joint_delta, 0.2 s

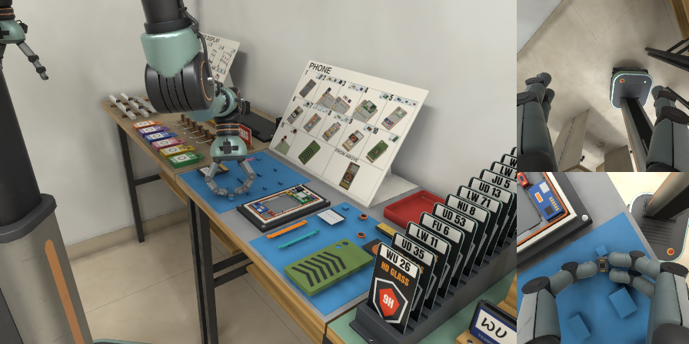R joints -5 7 78 1 -99 -104, 266 -314 790, -43 -10 -90, -22 97 0, 13, tips 0 -15 130, 12 15 130, -12 15 131. L joints 14 20 103 21 -115 95, 469 333 1027, 0 0 -100, 0 -100 0, 126, tips 0 75 145, 12 -74 147, -12 -74 147. Torso joints 890. Base. Camera -541 -486 1283, 88 11 -46, 12 -99 0

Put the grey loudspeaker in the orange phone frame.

R500500500500500500498t500503500i500497500m500498500 B500500500
